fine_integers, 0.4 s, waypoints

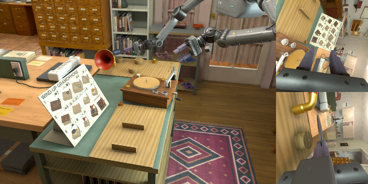R 627 -552 115, 94 -26 -23, 22 -6 97, 2. L 506 257 344, 88 2 -47, 47 -7 88, 43. Base. Camera 1021 1378 798, -22 -85 -49, -97 26 -1
62719,-55179,11534,15086,11524,9169,176,50594,25662,34407,16180,15263,9883,4281,0,0,0

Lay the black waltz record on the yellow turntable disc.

62349,-48166,15573,13739,12414,10572,0,50598,25629,34407,16172,15260,9878,4281,-3,0,1
